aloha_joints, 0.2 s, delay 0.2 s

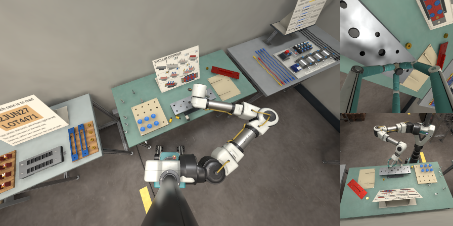R joints 104 54 -98 132 66 -100 129, 575 -265 138, 39 -33 -86, 49 -71 50, 15, tips 0 -11 198, 13 7 199, -13 7 199. Torso joints 299. Base. Camera 100 -8 958, 36 1 -93, 1 -100 0
[1.813, 0.940, -1.715, 2.306, 1.153, -1.750, 2.260, 0.08, 0.000, -0.011, 0.198, 0.013, 0.007, 0.199, -0.013, 0.007, 0.199, 0.299, 0.000, 0.000, 0.000]

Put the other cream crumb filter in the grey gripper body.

[1.784, 0.825, -1.765, 2.286, 1.142, -1.793, 2.231, 0.00, 0.000, -0.010, 0.198, -0.004, 0.005, 0.193, 0.002, 0.005, 0.194, 0.299, 0.000, 0.000, 0.000]
